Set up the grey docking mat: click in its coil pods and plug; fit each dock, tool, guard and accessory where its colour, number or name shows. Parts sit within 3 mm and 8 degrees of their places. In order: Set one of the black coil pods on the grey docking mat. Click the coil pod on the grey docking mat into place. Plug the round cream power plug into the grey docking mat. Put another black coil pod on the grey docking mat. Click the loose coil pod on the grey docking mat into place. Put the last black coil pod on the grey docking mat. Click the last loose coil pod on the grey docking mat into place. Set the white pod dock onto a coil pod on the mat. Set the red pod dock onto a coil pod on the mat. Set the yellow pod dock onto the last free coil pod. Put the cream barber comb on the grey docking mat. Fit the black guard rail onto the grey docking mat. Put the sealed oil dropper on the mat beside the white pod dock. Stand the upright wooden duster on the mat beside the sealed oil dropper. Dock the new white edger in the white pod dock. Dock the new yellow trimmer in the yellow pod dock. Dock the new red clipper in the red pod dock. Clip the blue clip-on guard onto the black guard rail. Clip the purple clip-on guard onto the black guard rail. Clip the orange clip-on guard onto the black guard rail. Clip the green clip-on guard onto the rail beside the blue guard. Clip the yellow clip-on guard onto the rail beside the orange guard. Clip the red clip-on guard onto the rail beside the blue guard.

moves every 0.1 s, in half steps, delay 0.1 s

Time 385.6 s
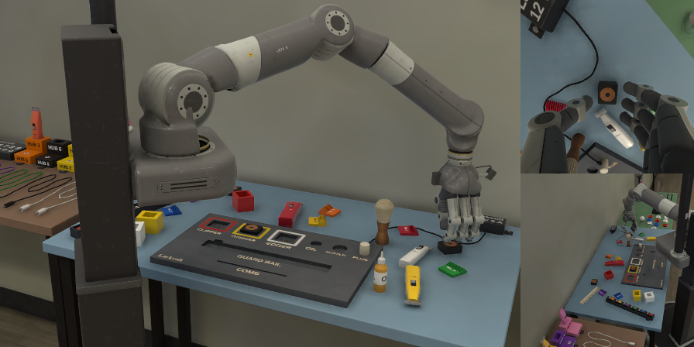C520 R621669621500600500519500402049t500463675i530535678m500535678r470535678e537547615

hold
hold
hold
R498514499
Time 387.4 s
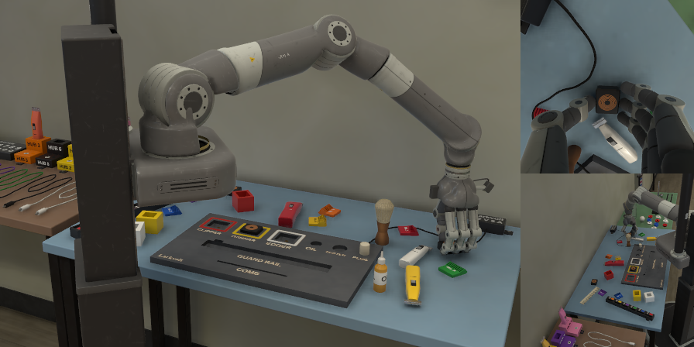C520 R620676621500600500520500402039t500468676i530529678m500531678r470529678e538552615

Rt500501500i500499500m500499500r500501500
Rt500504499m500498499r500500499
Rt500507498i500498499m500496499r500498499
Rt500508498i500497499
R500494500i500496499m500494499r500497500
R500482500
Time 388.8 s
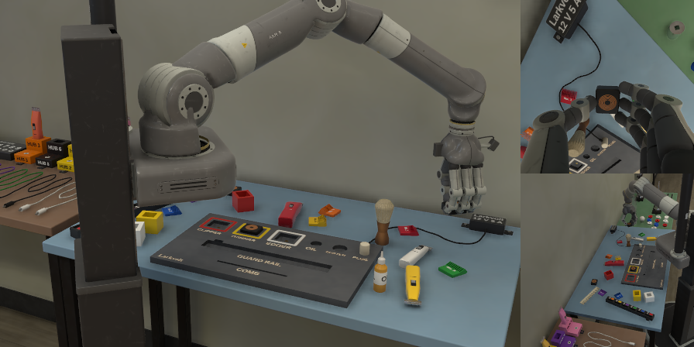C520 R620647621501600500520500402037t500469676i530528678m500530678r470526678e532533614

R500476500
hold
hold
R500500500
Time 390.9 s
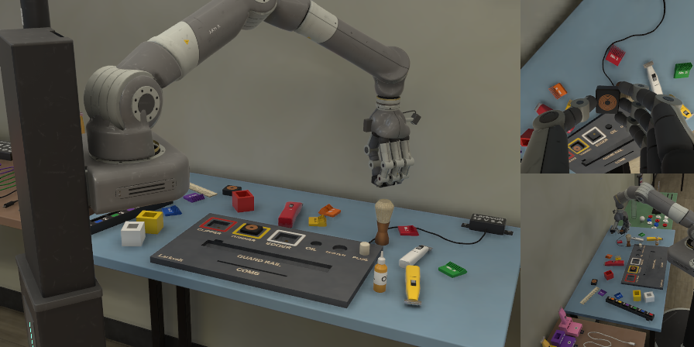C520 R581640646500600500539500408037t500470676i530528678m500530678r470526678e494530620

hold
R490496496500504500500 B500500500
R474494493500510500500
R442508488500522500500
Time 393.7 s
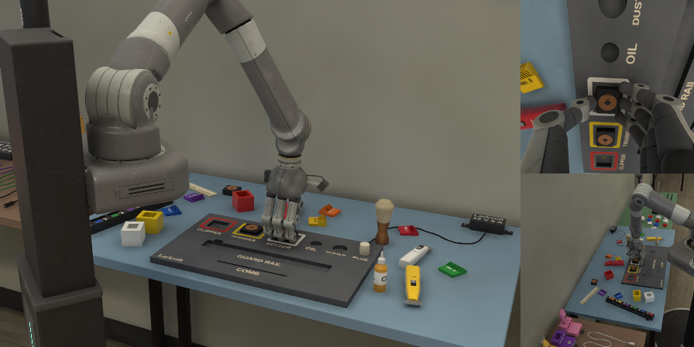C520 R518673631498600502458501409037t500470676i530528678m500530678r470526678e467520631

R500500500
Rt500505499i500497500m500495499
Rt500502500i500499500m500498500r500499500
Rt500499500i500501500m500501500r500501500
Rt500498500i500503500m500502500r500503500
Rt500497500i500504500m500504500r500504500
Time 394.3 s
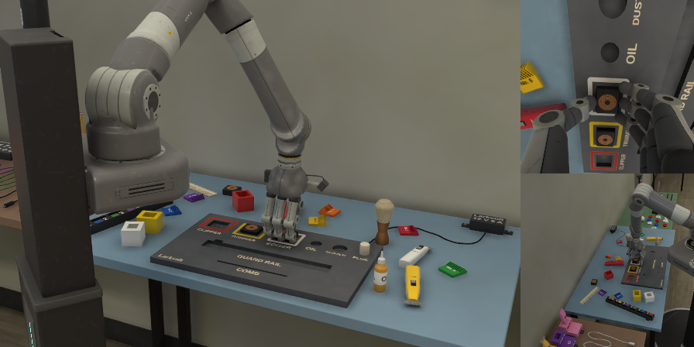C520 R518673631498600502458501409039t500468676i530528678m500531679r470526678e467520632

Rt500496500i500505500m500505500r500505500
Rt500493500i500509500m500507500r500510500
Rt500493500m500505500
Rt500495500
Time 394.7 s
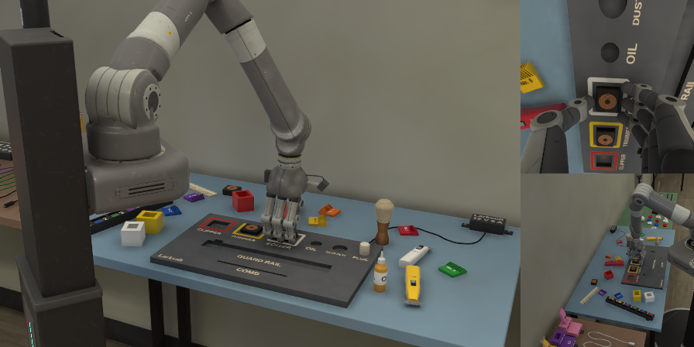C520 R518673631498600502458501409049t500464676i530533678m500536679r470532678e467520631

Ri500503500
R500498500
R500488500i500501500
R498478496
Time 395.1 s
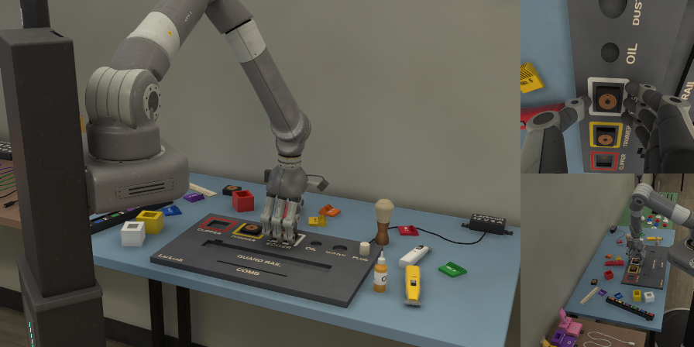C520 R518673631498600502458501409056t500460676i530539678m500539679r470538678e467520631

R489480477498500499500
R483488459497500498500e489482491
R481500458e497488493
R483510466499500497500e506494494
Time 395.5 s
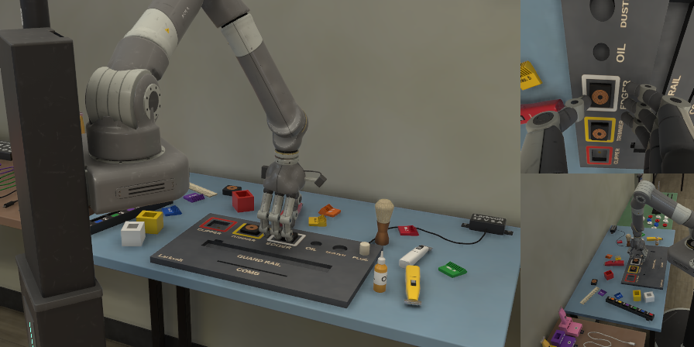C520 R515669626499600501458500409056t500460676i530539678m500539679r470538678e464516629

R491516480e511502497
R497518493e512512503
R500522500e510516506
R500526500e510522511
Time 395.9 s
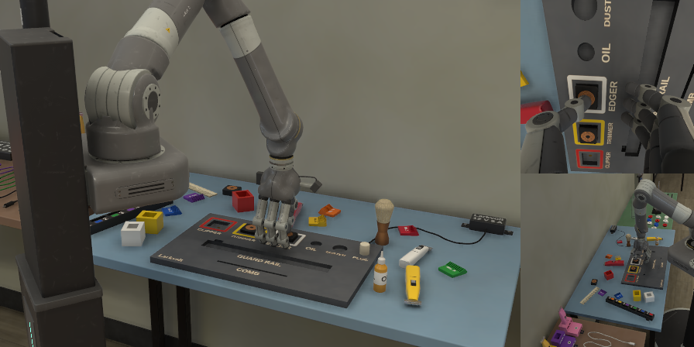C520 R513671622501600502458502409056t500460675i530539678m500539679r470538678e467515628

R499524497e506522513
Re501524517
R498522496492502505500t500497502
hold
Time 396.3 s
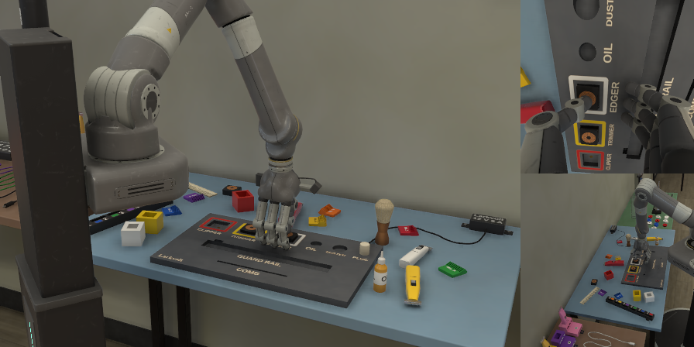C520 R514672622502600504458504409054t500461674i530539678m500539679r470538678e469515627

Rt500496502
Rt500496503
R499520497
R499508497t500495503
R497492501492498505500
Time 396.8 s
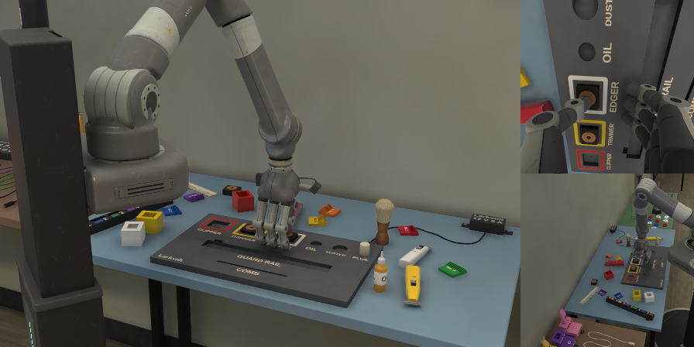C520 R513672622501600504458504410055t500461675i530539678m500539679r470538678e468515627

R494468517493484503500
R486450538494464501500t500499500
R476462562497440501500t500502499
R470486583498422499500
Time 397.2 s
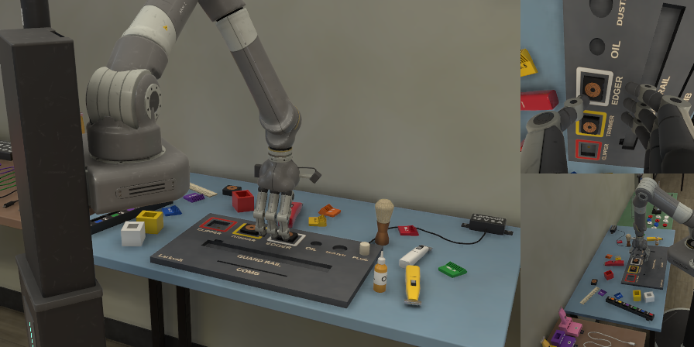C520 R512665626500600501470501404059t500457677i530539678m500539679r470538678e461511627

R468498593498414499500t500502499
R466500597500412500500
R466500594500412500500
R467502592502414501500
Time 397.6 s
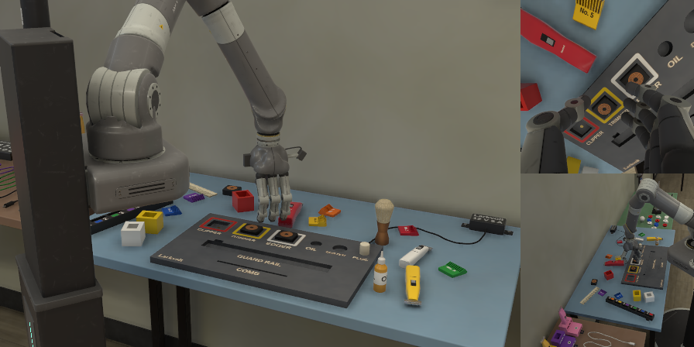C520 R505663646500600500534500406057t500459676i530539678m500539679r470538678e454511629

R467502592502414501500
R468500593500414500500
R467500592500414500500
R467502592502414501500
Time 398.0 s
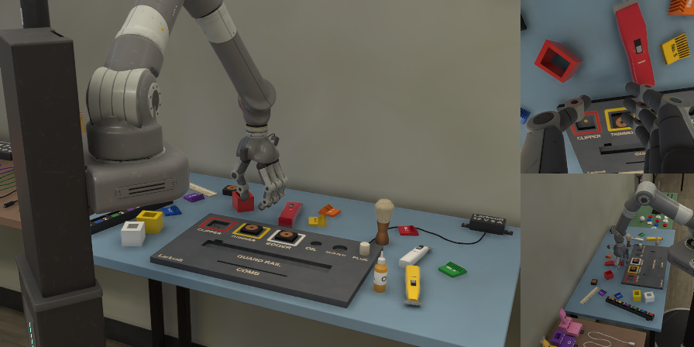C520 R497663666500600499586500448056t500459676i530539678m500539679r470538678e452514632

R467502592502414501500
R467500592502414501500
R467500592502414501500
R468500593502414501500
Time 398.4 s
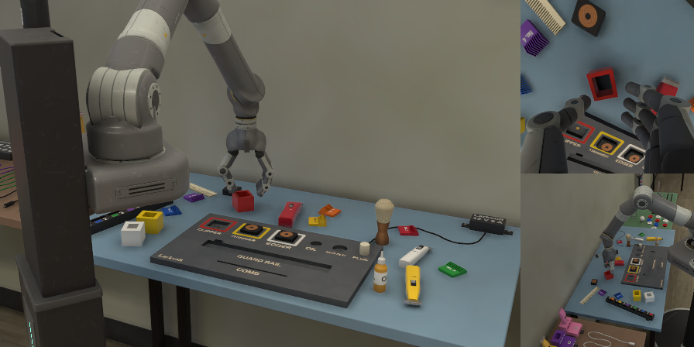C520 R489664687500600500599500514056t500459676i530539678m500539679r470538678e452519635

R469502592502414501500
R468502591503414499500
R468508586503418499500
R473518575500430500500
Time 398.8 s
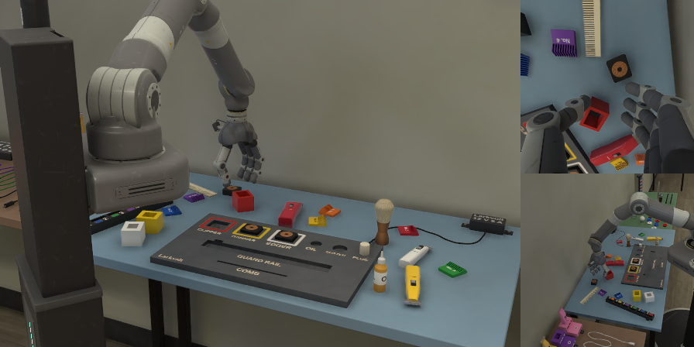C520 R482664708500600500568500573056t500459676i530539678m500539679r470538678e455528640

R485526547500456500500
R494528517503482499500
R499516502
R500504500
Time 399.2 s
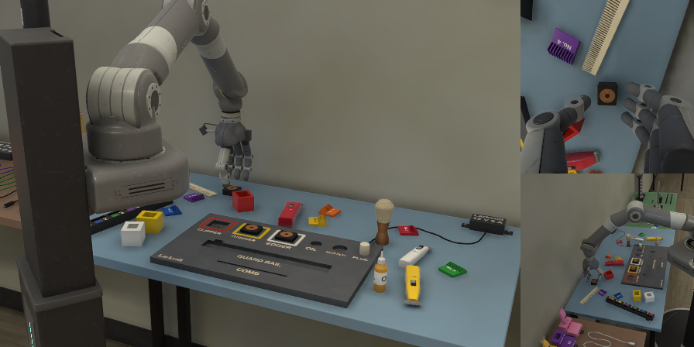C520 R478669719500600499538500593056t500459676i530539678m500539679r470538678e456539644

hold
hold
R499512497t500503500i500497500m500497500r500497501
R499524497t500504499i500498500m500497499r500499500
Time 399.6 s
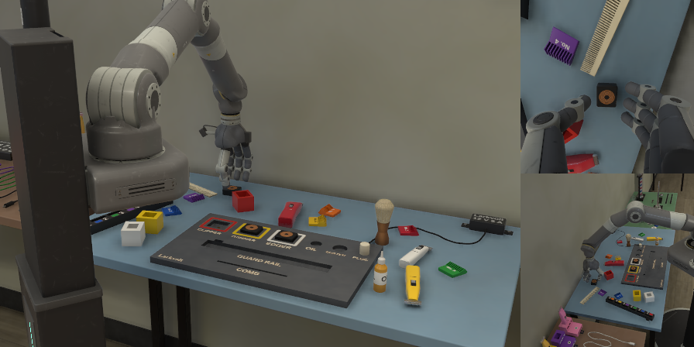C520 R478670719500600500538500592056t500459676i530539678m500539679r470538678e456539644

R501530498t500503500i500497500r500498500
R502526501500500500500t500503500m500498500
R500516500t500501500
hold
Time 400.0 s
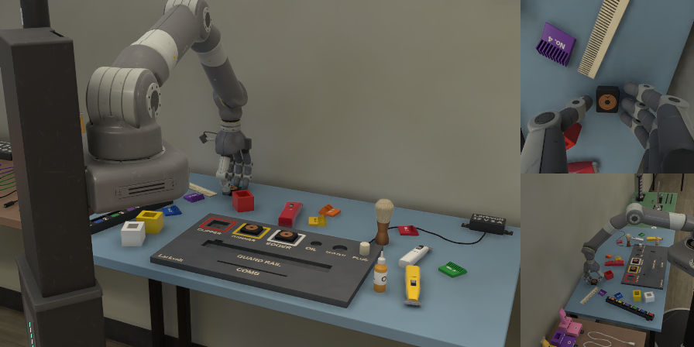C520 R478676719500600500538500592050t500463676i530536678m500536678r470536678e457544646

Rt500499500
hold
Rt500504500i500496500m500495500r500496500
Rt500511500i500489500m500489500r500489500
Rt500503500i500498500m500498500r500499500
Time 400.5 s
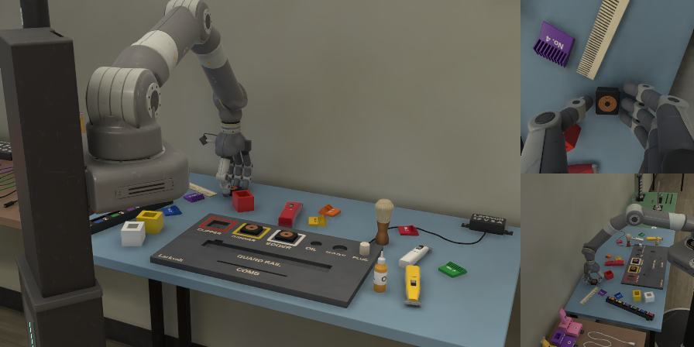C520 R478676719500600500538500592048t500463676i530535678m500534678r470535678e457544646

Rt500502500i500498500m500497500r500498500
Rt500501500i500499500
Rt500505499i500497500m500496499r500496500
Rt500508498i500496499m500495499r500495499
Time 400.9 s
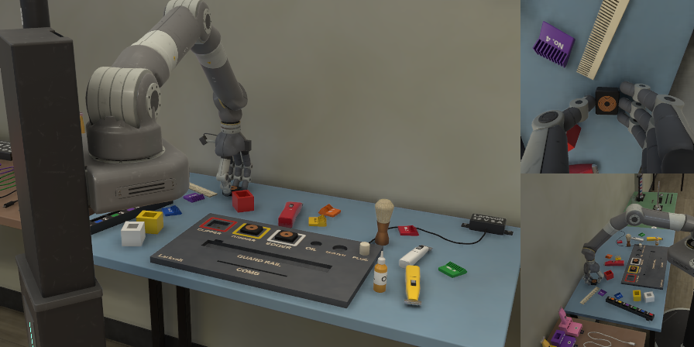C520 R478676719500600500538500592039t500467676i530529678m500530679r470530678e457544646

Rt500509497i500496499m500494498
R501498498t500508498
R501484498t500508498m500493498r500497499
R500466496
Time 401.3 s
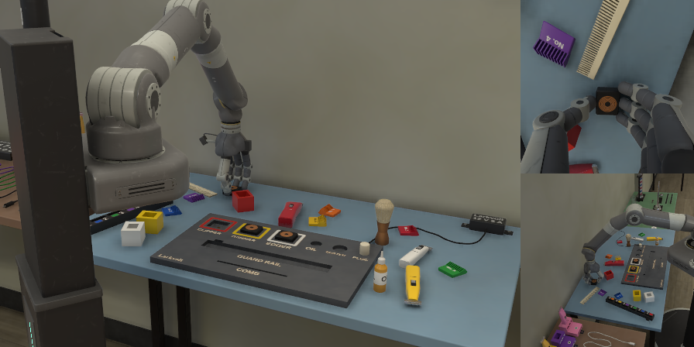C520 R478676719500600500538500592037t500469676i530526678m500530678r470528678e457544646

R498444477
R495430450
R492440418499502502500
R489462392
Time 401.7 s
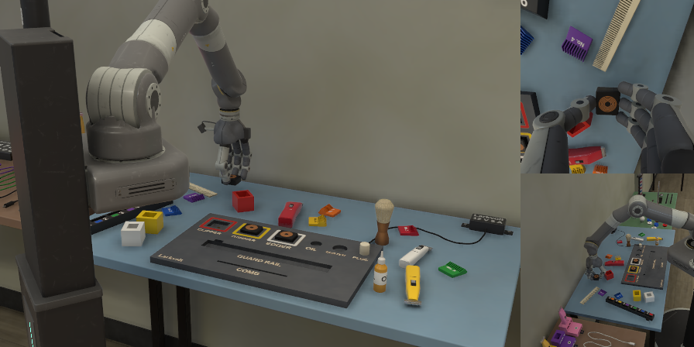C520 R478663711500600501538499592037t500470676i530526678m500530678r470528678e456531641

R488482382498504499500
R489490381
R490494379497502501500
R490494379499502502500
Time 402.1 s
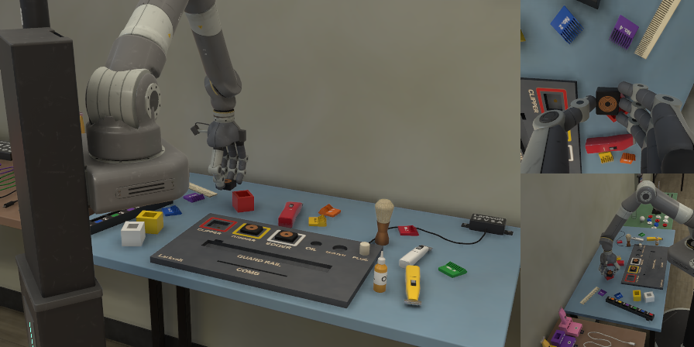C520 R475659685501600501540499592037t500470676i530526678m500530678r470528678e455513630

R489498381499504502500
R490506383
R490530402497502501500
R492550425
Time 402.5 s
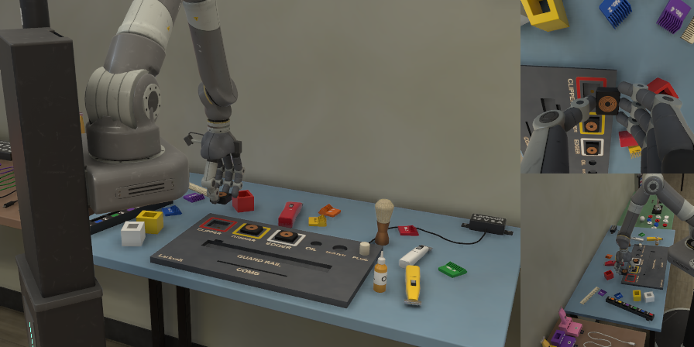C520 R473660659500600501542499591037t500470676i530526678m500530678r470528678e457502620

R496550460
R499538490
R500520500
hold
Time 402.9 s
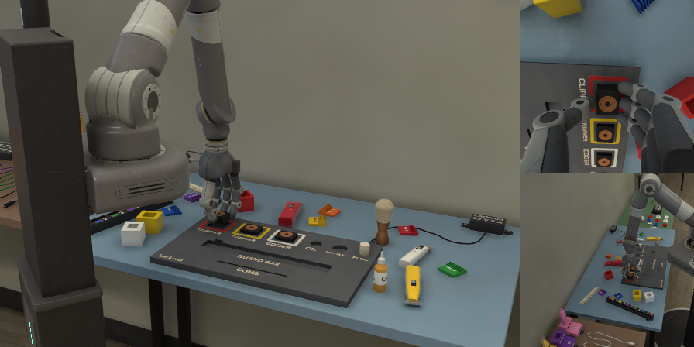C520 R472670652500600500542500591037t500470676i530526678m500530678r470528678e461506623

hold
hold
R500500500
R500504500
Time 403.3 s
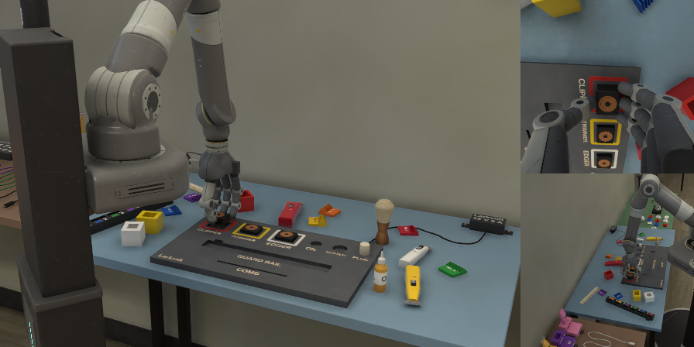C520 R472670652500600500542500591037t500470676i530526678m500530678r470528678e461507624

R498510499
R498512499502500501500
R498514499
R501510498
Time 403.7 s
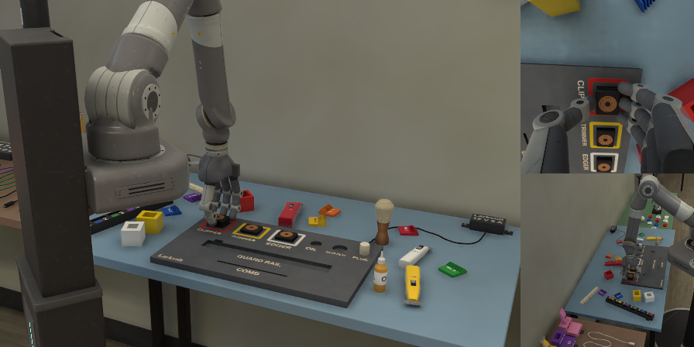C520 R472672652499600501542500591037t500470676i530526678m500530678r470528678e462508624

R500504500
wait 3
Rt500504499m500496499r500498499
Rt500501500i500499500m500500501r500499500
Rt500498500i500502500m500502500r500502500
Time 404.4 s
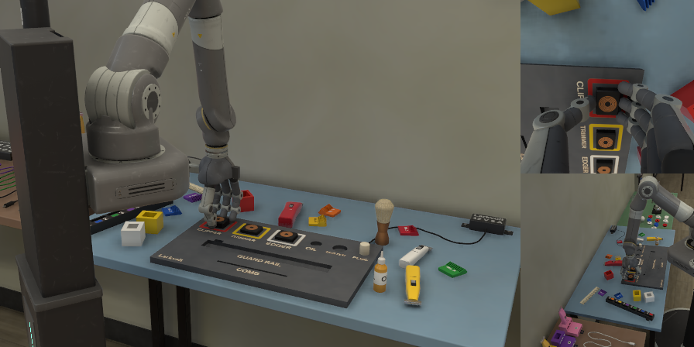C520 R472673652499600501542500591037t500469676i530526678m500530678r470528678e462509625

Rt500497500i500503500m500503500r500503500
Rt500496500i500505500m500504500r500504500
Rt500493500i500509500m500508500r500508500
Rt500493500i500509500
